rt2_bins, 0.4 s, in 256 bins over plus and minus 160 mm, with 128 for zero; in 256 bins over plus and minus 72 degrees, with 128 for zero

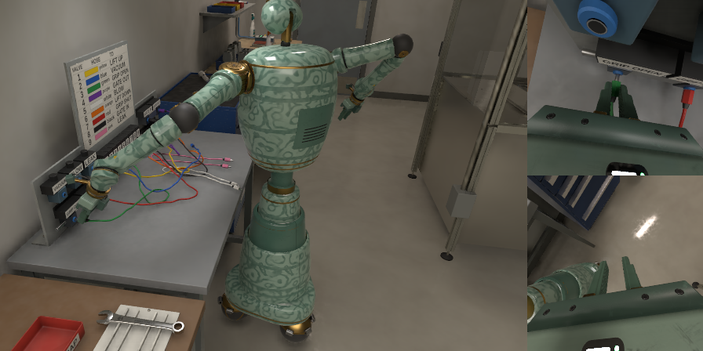R 105 -482 153, 49 0 -87, 1 -100 0, 26. L 48 819 61, 35 35 -87, 70 -71 -1, 14. Base. Camera -1145 1042 827, 68 -56 -47, -61 -79 5

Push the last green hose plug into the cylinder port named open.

0 128 128 128 128 128 128 196 131 131 128 128 128 128 255 128 128 128
